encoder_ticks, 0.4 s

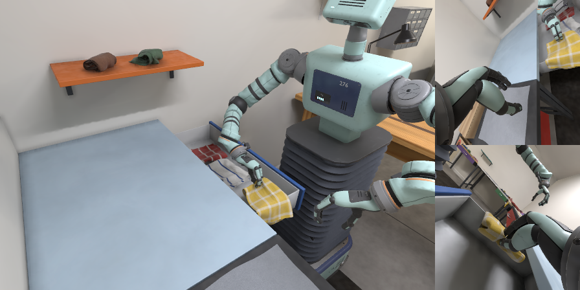R joints 37 37 -44 97 113 -55 -48, 424 -14 784, 1 46 -89, 1 89 46, 0, tips 11 34 104, 17 47 105, 3 47 105. L joints 55 90 -50 102 133 -51 -25, 513 317 953, 8 -11 -99, -61 78 -14, 43, tips 13 -11 104, 18 -68 105, 3 -67 105. Torso joints 209. Base. Camera 981 498 1414, -50 -68 -53, -82 57 3
2472,2471,1552,3152,3332,1422,1504,0,11,34,104,17,47,105,3,47,105,2679,3077,1480,3214,3558,1471,1764,43,13,-11,104,18,-68,105,3,-67,105,209,0,0,2048

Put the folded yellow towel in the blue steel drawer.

2429,2496,1586,3130,3399,1386,1426,0,13,41,102,17,41,103,4,44,104,2679,3076,1480,3214,3557,1471,1765,43,13,-12,104,18,-67,105,3,-67,105,209,0,0,2048
